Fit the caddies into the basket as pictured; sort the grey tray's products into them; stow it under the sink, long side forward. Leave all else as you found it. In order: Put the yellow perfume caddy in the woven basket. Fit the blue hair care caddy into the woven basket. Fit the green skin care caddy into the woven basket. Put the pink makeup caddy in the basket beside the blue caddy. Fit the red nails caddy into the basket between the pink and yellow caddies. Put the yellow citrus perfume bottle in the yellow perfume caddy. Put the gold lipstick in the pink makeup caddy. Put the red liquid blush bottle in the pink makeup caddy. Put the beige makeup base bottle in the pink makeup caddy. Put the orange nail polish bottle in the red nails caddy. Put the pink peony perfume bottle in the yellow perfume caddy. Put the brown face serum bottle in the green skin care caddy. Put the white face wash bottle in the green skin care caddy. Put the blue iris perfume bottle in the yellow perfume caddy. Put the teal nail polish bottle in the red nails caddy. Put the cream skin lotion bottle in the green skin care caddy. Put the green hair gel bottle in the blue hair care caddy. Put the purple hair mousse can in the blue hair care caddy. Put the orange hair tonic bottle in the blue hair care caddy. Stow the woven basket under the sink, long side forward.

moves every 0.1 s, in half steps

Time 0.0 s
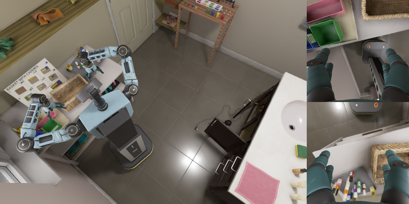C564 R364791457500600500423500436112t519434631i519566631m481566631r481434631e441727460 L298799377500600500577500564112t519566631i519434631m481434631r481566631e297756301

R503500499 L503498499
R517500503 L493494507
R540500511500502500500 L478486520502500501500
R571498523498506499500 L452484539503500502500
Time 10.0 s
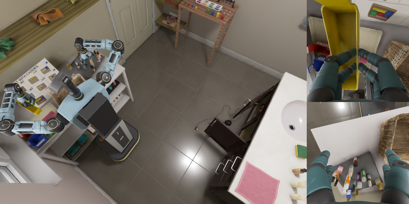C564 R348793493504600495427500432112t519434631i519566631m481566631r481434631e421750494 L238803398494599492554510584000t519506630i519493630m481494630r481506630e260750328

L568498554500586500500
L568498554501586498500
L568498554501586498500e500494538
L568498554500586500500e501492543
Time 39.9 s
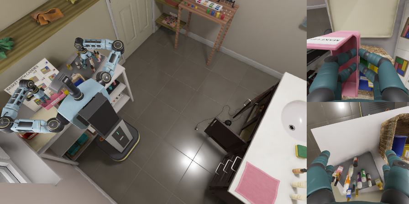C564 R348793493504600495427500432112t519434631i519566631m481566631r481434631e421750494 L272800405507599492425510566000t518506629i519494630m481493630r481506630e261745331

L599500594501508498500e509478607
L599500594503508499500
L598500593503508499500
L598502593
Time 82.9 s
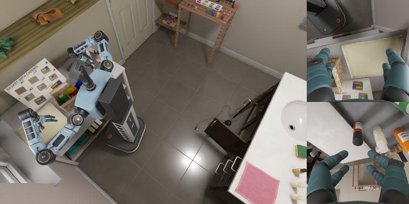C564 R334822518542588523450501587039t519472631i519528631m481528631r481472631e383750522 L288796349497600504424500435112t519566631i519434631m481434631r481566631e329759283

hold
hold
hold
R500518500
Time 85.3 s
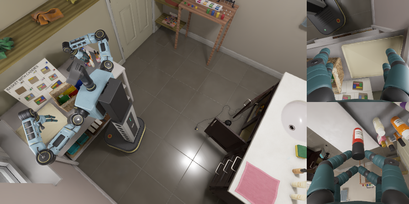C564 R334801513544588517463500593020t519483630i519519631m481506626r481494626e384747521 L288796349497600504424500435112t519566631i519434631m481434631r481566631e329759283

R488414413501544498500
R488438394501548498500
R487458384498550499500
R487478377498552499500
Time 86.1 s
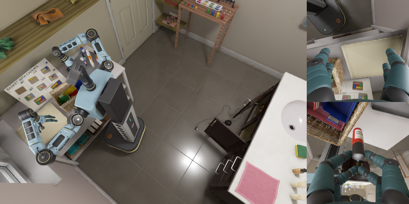C564 R328790472547588490523499597020t519483630i519519631m481506626r481494626e371737513 L288796349497600504424500435112t519566631i519434631m481434631r481566631e329759283

R486504374497554501500e465486473
R488522379497550501500e464492475
R489546392497546501500e464500478
R493578420497542501500
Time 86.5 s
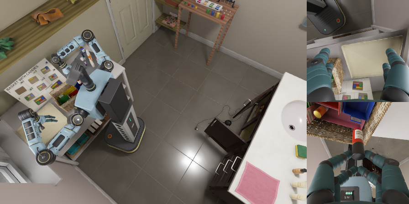C564 R325795451542588477550499587020t519483630i519519631m481506626r481494626e364735509 L288796349497600504424500435112t519566631i519434631m481434631r481566631e329759283

R497600451499538502500
R500598477499530502500
R503580492499522502500
R503548499
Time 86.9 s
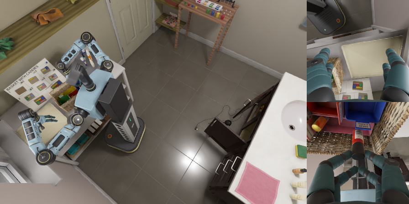C564 R325811446537588470564500577020t519483630i519519631m481506626r481494626e361741509 L288796349497600504424500435112t519566631i519434631m481434631r481566631e329759283

hold
R503506499
hold
hold
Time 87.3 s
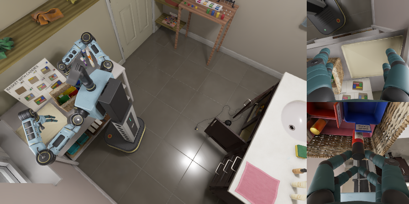C564 R325813446537588469565500576020t519483630i519519631m481506626r481494626e361742510 L288796349497600504424500435112t519566631i519434631m481434631r481566631e329759283

R502520501
R502542501t500512496i500479491
R502568501e482524496
R502580501e478528494
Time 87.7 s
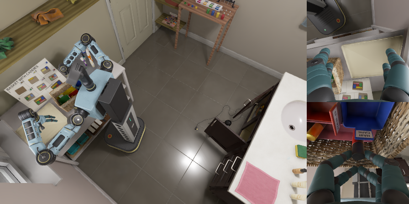C564 R325821446537588469565500576020t519483631i519519631m481506626r481494626e359744509 L288796349497600504424500435112t519566631i519434631m481434631r481566631e329759283

R503574502e480528495
R504556500t500509497i500484494m500496499r500503499e484524495
R503532502t500503499i500495498m500499499r500501499e492514497
R502514501t500499500i500501500m500501500r500499500
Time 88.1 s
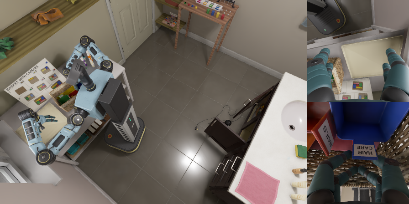C564 R325831446537588469565500576022t519482631i519520631m481507626r481493626e356749509 L288796349497600504424500435112t519566631i519434631m481434631r481566631e329759283

R502502501t500497500i500503500m500503500r500497500
Rt500495500i500505500m500505500r500495500
Rt500494500i500506500m500511503r500489503
Rt500496500i500503500m500512504r500488504
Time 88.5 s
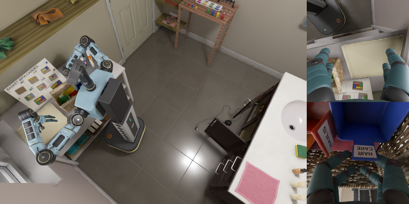C564 R325831446537588469565500576033t519476631i519525631m481514628r481486628e356749508 L288796349497600504424500435112t519566631i519434631m481434631r481566631e329759283

Ri500501500m500511503r500489503
Ri500499500m500508502r500492502
hold
Rm500503501r500497501
hold
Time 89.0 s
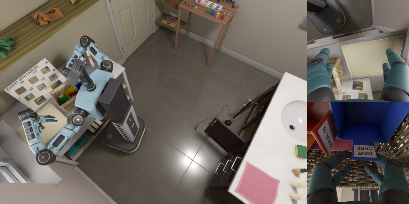C564 R325831446537588469565500576033t519475631i519525631m481523631r481476631e356749509 L288796349497600504424500435112t519566631i519434631m481434631r481566631e329759283

hold
R503476502
R503452507500502500500t500498500i500502500m500502500r500498500
R505422519500508500500
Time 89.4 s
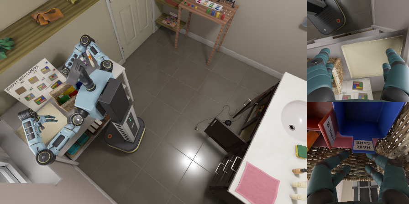C564 R325826447536588469565500576035t519474631i519525631m481525631r481475631e358747509 L288796349497600504424500435112t519566631i519434631m481434631r481566631e329759283

R507404537498518499500t500499500m500502500
R509406565498528499500
R512420590498538499500e596486546
R516446611500546500500e609510548
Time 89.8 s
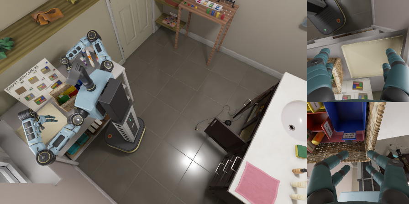C564 R326810459529588462578501562037t519474631i519527631m481526631r481474631e371743516 L288796349497600504424500435112t519566631i519434631m481434631r481566631e329759283

R517470621501550498500e614532547
R518488626501554498500e611556541
R519496629501558498500e604562529
R519500629501562498500e602556518
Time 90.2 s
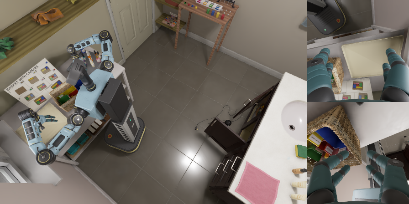C564 R328807481515588454594501533037t519474631i519527631m481526631r481474631e392751523 L288796349497600504424500435112t519566631i519434631m481434631r481566631e329759283

R519502629501566498500
R519502629501568498500
R519502629501568498500
R519502629501568498500
